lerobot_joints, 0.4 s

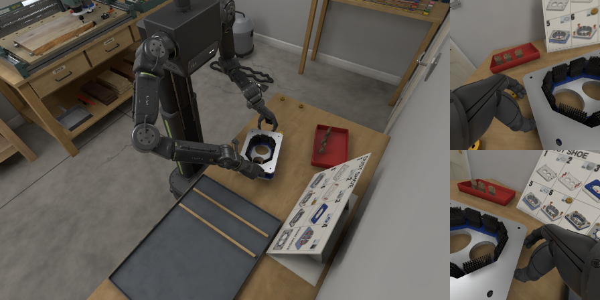R joints 40 52 -73 93 57 -27 41, 499 -172 909, -12 40 -91, 98 21 -4, 49, tips 8 9 104, 16 72 105, 5 70 105, -8 34 54, -18 33 49. L joints -7 13 -32 114 -15 -66 72, 418 63 909, 15 -38 -91, -90 -44 4, 49, tips 7 -10 104, 17 -73 105, 5 -70 105, -8 -34 54, -18 -33 49. Torso joints 883. Base. Camera 831 -752 1873, -40 48 -78, 80 59 -5
{"right_j1.pos": 40.5, "right_j2.pos": 52.1, "right_j3.pos": -73.5, "right_j4.pos": 93.4, "right_j5.pos": 56.6, "right_j6.pos": -27.2, "right_j7.pos": 40.8, "right_grip.pos": 61, "right_thumb_x.pos": 7.7, "right_thumb_y.pos": 9.5, "right_thumb_z.pos": 104.0, "right_index_x.pos": 16.4, "right_index_y.pos": 71.8, "right_index_z.pos": 105.3, "right_middle_x.pos": 5.2, "right_middle_y.pos": 70.0, "right_middle_z.pos": 105.2, "right_ring_x.pos": -8.3, "right_ring_y.pos": 34.3, "right_ring_z.pos": 54.1, "right_little_x.pos": -18.1, "right_little_y.pos": 32.6, "right_little_z.pos": 48.9, "left_j1.pos": -7.3, "left_j2.pos": 12.5, "left_j3.pos": -31.8, "left_j4.pos": 114.4, "left_j5.pos": -15.1, "left_j6.pos": -65.8, "left_j7.pos": 71.8, "left_grip.pos": 60, "left_thumb_x.pos": 7.4, "left_thumb_y.pos": -10.0, "left_thumb_z.pos": 103.7, "left_index_x.pos": 16.8, "left_index_y.pos": -72.6, "left_index_z.pos": 105.2, "left_middle_x.pos": 5.2, "left_middle_y.pos": -69.8, "left_middle_z.pos": 105.4, "left_ring_x.pos": -8.3, "left_ring_y.pos": -34.2, "left_ring_z.pos": 54.2, "left_little_x.pos": -18.2, "left_little_y.pos": -32.9, "left_little_z.pos": 48.9, "t1.pos": 883.3, "forward.pos": 0.0, "left.pos": 0.0, "turn_left.pos": 0.0}

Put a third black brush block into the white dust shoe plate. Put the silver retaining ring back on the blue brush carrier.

{"right_j1.pos": 40.2, "right_j2.pos": 51.5, "right_j3.pos": -73.5, "right_j4.pos": 93.3, "right_j5.pos": 56.4, "right_j6.pos": -27.0, "right_j7.pos": 40.9, "right_grip.pos": 61, "right_thumb_x.pos": 13.5, "right_thumb_y.pos": 8.2, "right_thumb_z.pos": 104.6, "right_index_x.pos": 20.0, "right_index_y.pos": 70.8, "right_index_z.pos": 105.6, "right_middle_x.pos": 5.3, "right_middle_y.pos": 69.7, "right_middle_z.pos": 105.2, "right_ring_x.pos": -8.3, "right_ring_y.pos": 34.4, "right_ring_z.pos": 54.0, "right_little_x.pos": -17.6, "right_little_y.pos": 32.6, "right_little_z.pos": 49.3, "left_j1.pos": -7.1, "left_j2.pos": 12.4, "left_j3.pos": -32.0, "left_j4.pos": 113.6, "left_j5.pos": -14.9, "left_j6.pos": -65.0, "left_j7.pos": 71.8, "left_grip.pos": 60, "left_thumb_x.pos": 13.6, "left_thumb_y.pos": -9.1, "left_thumb_z.pos": 104.5, "left_index_x.pos": 19.9, "left_index_y.pos": -71.0, "left_index_z.pos": 105.5, "left_middle_x.pos": 5.3, "left_middle_y.pos": -70.1, "left_middle_z.pos": 105.4, "left_ring_x.pos": -8.3, "left_ring_y.pos": -34.2, "left_ring_z.pos": 54.2, "left_little_x.pos": -18.1, "left_little_y.pos": -32.9, "left_little_z.pos": 48.8, "t1.pos": 883.5, "forward.pos": -0.1, "left.pos": 0.0, "turn_left.pos": 0.0}
